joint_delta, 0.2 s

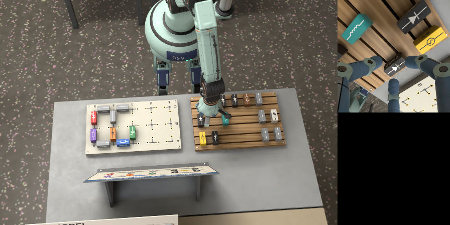R joints -10 26 113 -3 34 85, 425 77 882, -1 0 -100, 30 -95 0, 39, tips 0 -28 147, 24 14 146, -24 14 146. Torso joints 270. Base. Camera 1230 -128 2478, -46 2 -89, 7 100 -1

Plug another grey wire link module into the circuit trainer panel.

R444507490493506396501t500500500i500500500m500500500 B500500500
